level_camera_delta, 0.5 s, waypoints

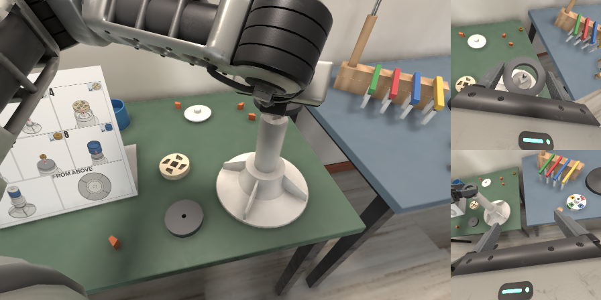R 418 93 152, -22 65 73, 96 0 28, 110. L 92 198 334, 23 63 74, 95 0 -31, 85. Base. Head 23 45. Camera 461, 0 71 71, 100 0 0

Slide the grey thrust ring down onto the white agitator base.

R500500500 L500605500500500500495 B500500500
